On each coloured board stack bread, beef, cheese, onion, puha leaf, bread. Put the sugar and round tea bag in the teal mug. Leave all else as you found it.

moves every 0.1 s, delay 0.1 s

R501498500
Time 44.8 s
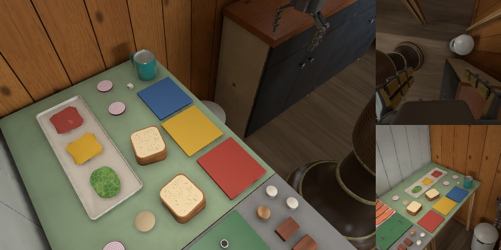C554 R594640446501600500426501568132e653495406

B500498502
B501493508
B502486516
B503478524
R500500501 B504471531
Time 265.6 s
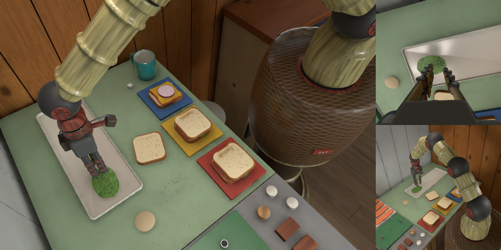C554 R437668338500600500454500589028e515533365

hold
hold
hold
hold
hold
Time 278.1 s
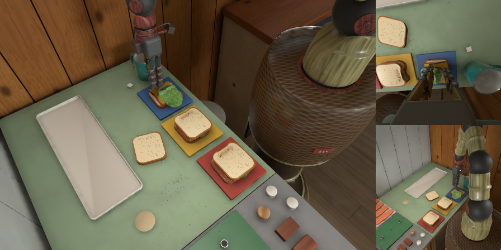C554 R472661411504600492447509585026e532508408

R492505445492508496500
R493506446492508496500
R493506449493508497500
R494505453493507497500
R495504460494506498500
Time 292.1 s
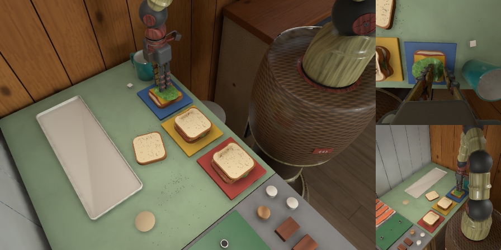C554 R477672424500600500433500575030e530512413

hold
R501494500
R501489499
R500481498
R500476493499500500496
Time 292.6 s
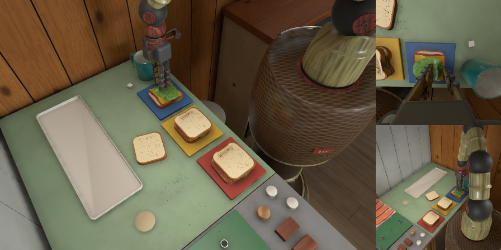C554 R477668424500600500433500575030e532510412

R496478482497503499500
R494486469495507497500
R490496456494510496500
R488501448492511495500
R488504444491511495500
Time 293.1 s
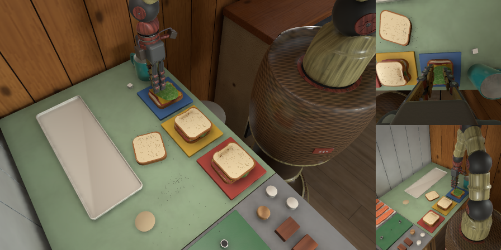C554 R473663408505600492443509582026e531509406

R488503444491512496500
R489502446492512496500
R489501450492511496500
R491501458493509497500
R493501467494507498500
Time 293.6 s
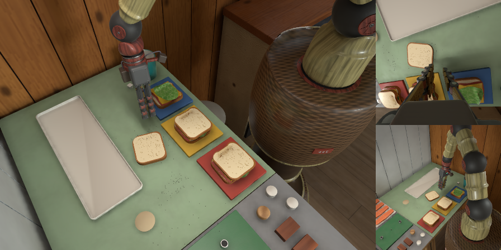C554 R467665382509597479461523589026e525514397

R496501478495505499500
R498500487497503499500
R500499495
R500499498
hold
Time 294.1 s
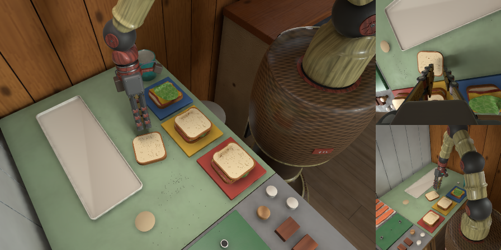C554 R466665375510596475466527590026e524516394

hold
hold
hold
hold
R502498501
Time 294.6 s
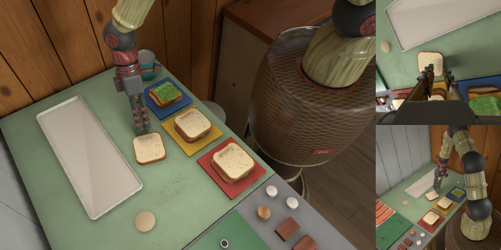C554 R466665375510596475466527590026e524516394

R502498502
hold
hold
hold
hold
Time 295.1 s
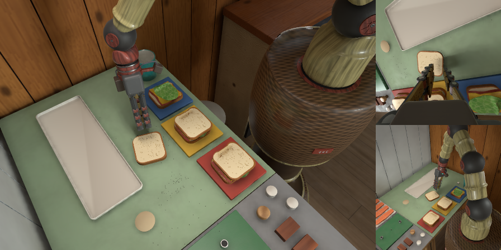C554 R466665375510596475466527590026e524516395

hold
hold
hold
hold
hold
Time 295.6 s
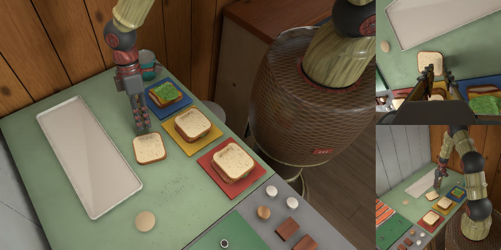C554 R466665375510596475466527590026e524516395

hold
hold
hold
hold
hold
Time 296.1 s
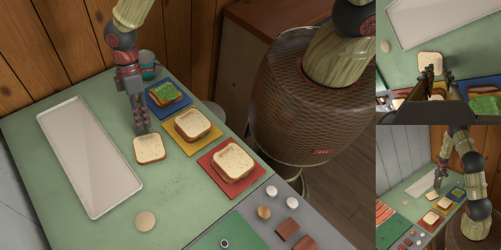C554 R466665375510596475466527590026e524516395

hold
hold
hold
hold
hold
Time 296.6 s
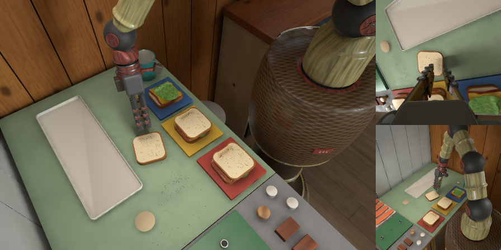C554 R466665375510596475466527590026e524516395

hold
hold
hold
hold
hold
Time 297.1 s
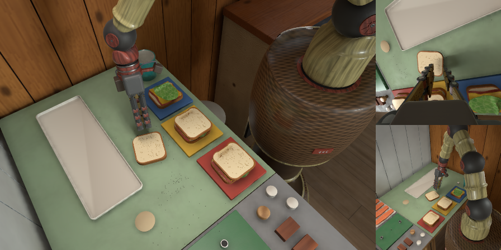C554 R466665375510596475466527590026e524516395

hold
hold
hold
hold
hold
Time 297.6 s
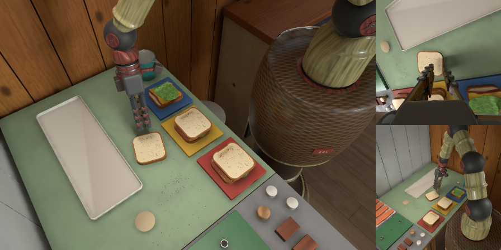C554 R466665375510596475466527590026e524516395

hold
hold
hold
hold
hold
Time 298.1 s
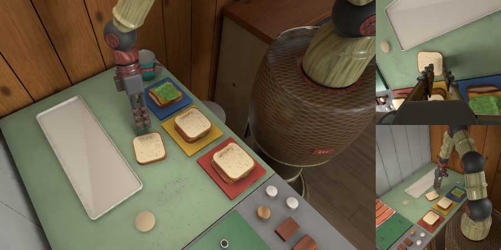C554 R466665375510596475466527590026e524516395

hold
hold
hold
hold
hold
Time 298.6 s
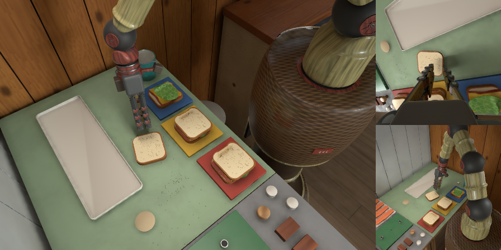C554 R466665375510596475466527590026e524516395

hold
R501503500500501500500
R502508500500502500500
R503518499500504500500
R503524499499504501500
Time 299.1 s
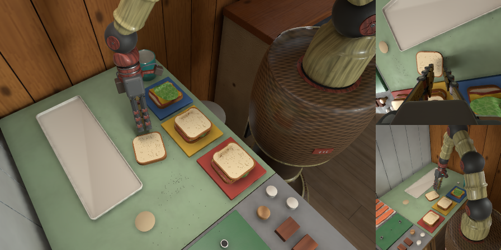C554 R466669375510596474468527591026e522518394

R503527499499503501500
R502524500500502500481
R501517500
R500510501
R501504501
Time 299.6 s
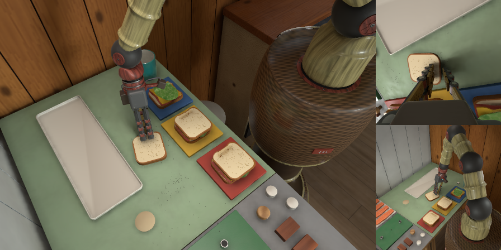C554 R467680375509596474471528592021e518526394

R501501501500500501500
R501499501
hold
hold
hold
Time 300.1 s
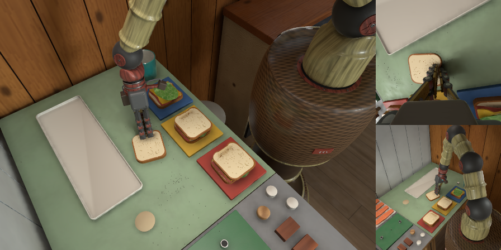C554 R467681375508596474471528592004e518526394

R501499501500500500497
hold
hold
hold
hold
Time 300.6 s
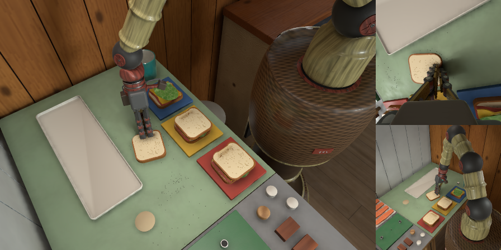C554 R467681375508596474471528592001e518526394

hold
hold
hold
R501495499
R502490497
